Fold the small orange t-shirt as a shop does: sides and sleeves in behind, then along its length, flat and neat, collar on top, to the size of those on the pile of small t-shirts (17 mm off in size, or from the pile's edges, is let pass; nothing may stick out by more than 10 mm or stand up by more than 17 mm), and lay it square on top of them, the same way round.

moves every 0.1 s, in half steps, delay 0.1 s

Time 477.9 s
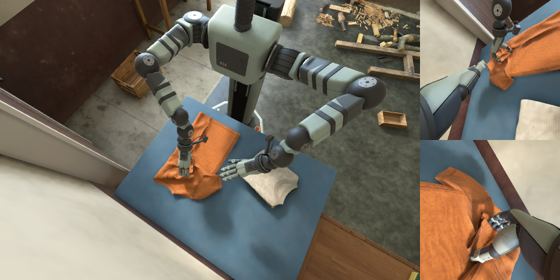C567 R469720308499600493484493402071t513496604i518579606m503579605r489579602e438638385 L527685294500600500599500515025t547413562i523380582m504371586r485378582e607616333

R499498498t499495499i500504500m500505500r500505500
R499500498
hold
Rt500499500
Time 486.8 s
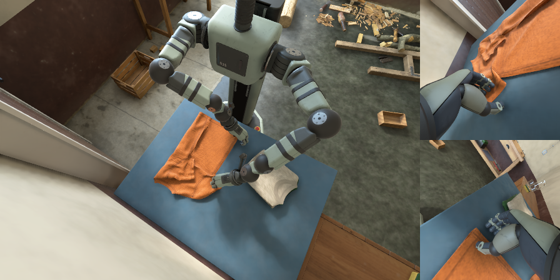C567 R529721345496600503585505448035t513516604i518563605m503563605r490564602e453636377 L506722291495600500599505512035t513485604i517437605m504437605r490436602e583632318

hold
hold
R495502504501500502500t500501500i500499500m500499500r500498500 L500504503500500503500t500498501i500502500m500502500r500502500
Rt500504500r500495500 L497504503t500496500i500503500r500504500
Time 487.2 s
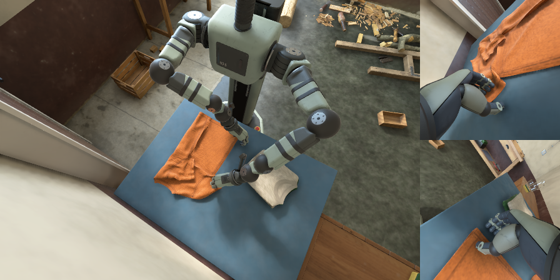C567 R530721345496600502585505448035t513516604i518563605m503563605r490564602e453637377 L506722290495600499599505512035t513485604i517437605m504437605r490436602e583633318

R494504505t501516497i500491499m500496499r500495500 L497506503500500503500t501482497i500509498m500505499r500506500
R492504506t502523494i500487498m500494499r500496500 L497506503500500503500t502475493i500513497m500507498r500506500
R492502506501500502500t503529488i499482495m500490497r500497500 L497506503499500506500t503467488i500517495m500510497r500505500
R494502505t503524489i499484495m500490497r500495500 L494500502t503475489i499515495m500510497r500505500
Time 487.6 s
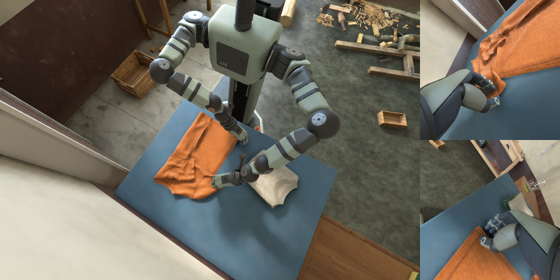C567 R529721345496600503585505448010t514533600i518553604m503558604r490559602e453637377 L505723290492600499599508512008t514467601i518449603m504443604r490443602e583634318

R497500505500500503500t502515493i500488496m500491498r500494500 L497498503500500503500t502481490i499514494m500510497r500505500
R497498505500500503500t502513493i500487495m500493498r500494500 L498498504500500503500i499515494m500508498r500505500
R497498505t502514492i500485494m500494499r500495500 L498498504499500506500t503483490i500517494r500505500
R497498505501500502500t502512494i499486495m500496500r500495500 L497498503499500506500t503482489i501518493m500505499r500505500
